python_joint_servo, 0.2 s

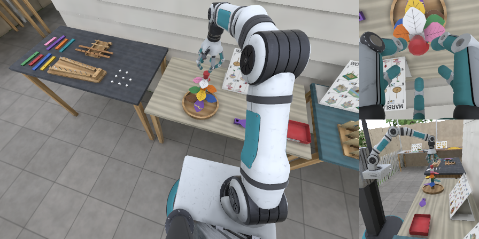R joints -18 38 72 0 70 -3, 672 199 1084, 0 0 -100, 93 36 0, 69, tips 0 -43 146, 40 -13 146, 25 35 146, -25 35 146, -40 -13 146. Torso joints 721. Camera 7 203 1649, 47 11 -88, 23 -97 0
arm.servo_j([-0.313, 0.668, 1.257, 0.001, 1.218, -0.052])
arm.gripper.move(0.069)
arm.move_thumb(0.000, -0.043, 0.146)
arm.move_index(0.040, -0.013, 0.146)
arm.move_middle(0.025, 0.035, 0.146)
arm.move_ring(-0.025, 0.035, 0.146)
arm.move_little(-0.040, -0.013, 0.146)
torso.move(0.721)

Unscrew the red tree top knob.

arm.servo_j([-0.313, 0.670, 1.291, 0.000, 1.178, 0.085])
arm.gripper.move(0.056)
arm.move_thumb(0.000, -0.040, 0.146)
arm.move_index(0.036, -0.012, 0.146)
arm.move_middle(0.022, 0.030, 0.146)
arm.move_ring(-0.022, 0.030, 0.146)
arm.move_little(-0.035, -0.012, 0.146)
